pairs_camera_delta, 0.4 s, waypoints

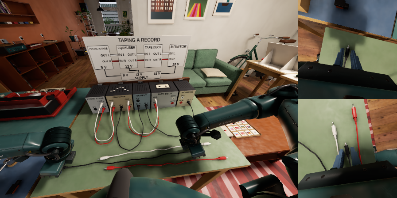R 211 235 455, 41 69 60, 12 61 -78, 21. L -359 278 403, -42 75 51, -12 -60 79, 21. Base. Camera 483, 0 -79 -62

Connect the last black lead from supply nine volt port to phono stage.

R: position x=+0 y=+2 z=+2 rotation rx=+0.1 ry=-0.1 rz=+0.1 grip=-21 | L: position x=+0 y=+1 z=+1 rotation rx=+0.2 ry=-0.7 rz=+0.1 grip=-21 | base forward=+0 left=+0 turn_left=+0.0
